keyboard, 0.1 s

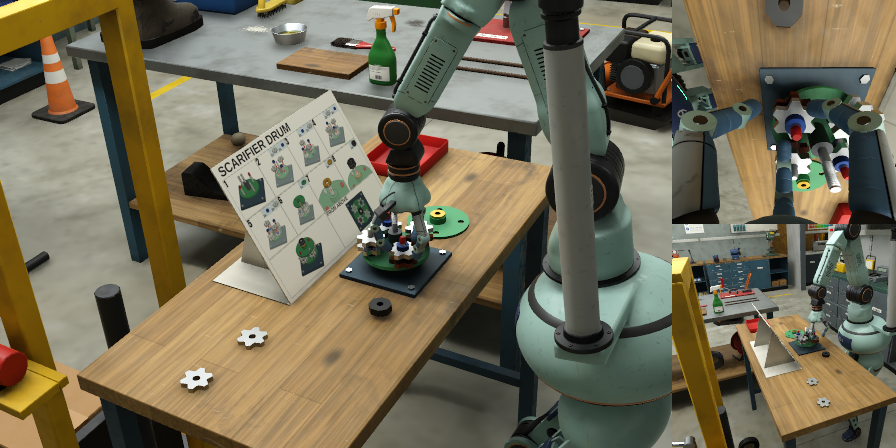R 76 885 1419, 0 100 0, -48 0 88, 54, tips 0 -36 147, 30 18 146, -30 18 146. Base. Camera 975, -3 50 86, 100 7 0

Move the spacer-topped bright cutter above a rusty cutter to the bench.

> f5 x1
